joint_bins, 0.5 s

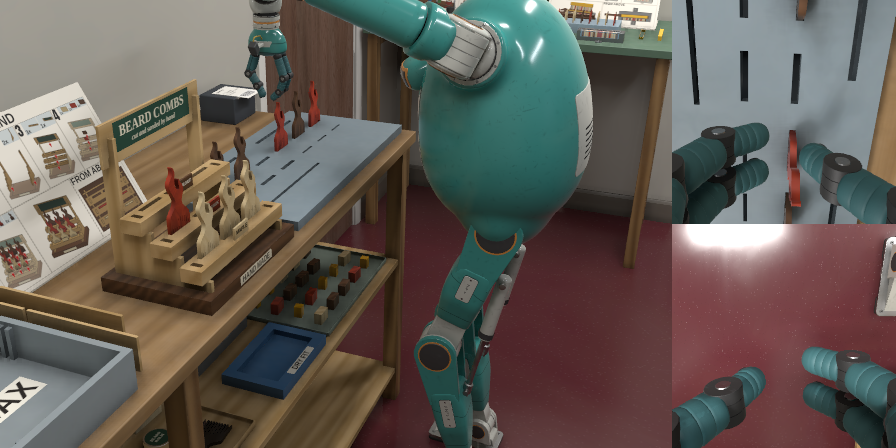R joints -3 60 -73 91 7 -31 -15, 20 -390 492, 2 -2 -100, 0 100 -2, 21, tips 0 -20 146, 12 18 146, -12 18 146. L joints 118 54 -105 93 -63 74 54, 475 142 1045, 0 1 -100, 100 0 0, 17, tips 0 18 145, 12 -17 147, -12 -16 146. Torso joints 488. Base. Camera -377 1788 1586, 35 -83 -43, -92 -38 -1

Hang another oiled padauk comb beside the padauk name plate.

128 128 128 129 128 128 128 43 128 128 128 128 128 128 128 128 128 125 86 134 99 129 126 140 35 128 128 128 128 128 128 128 128 128 128 128 128 128
